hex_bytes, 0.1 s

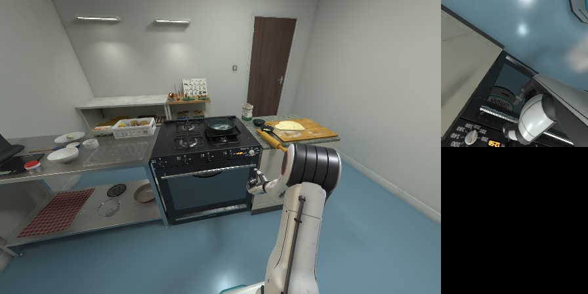R 225 685 736, -20 1 98, -17 98 -5, 35, tips 21 28 177, 21 105 178, 9 62 105, -14 57 94, -30 55 85. Base. Head -12 32. Camera 1452, 0 53 85, 100 0 0

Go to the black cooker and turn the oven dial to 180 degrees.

8397B3858800800800BFC800800800800800800800800800800800800800800800800800800800800
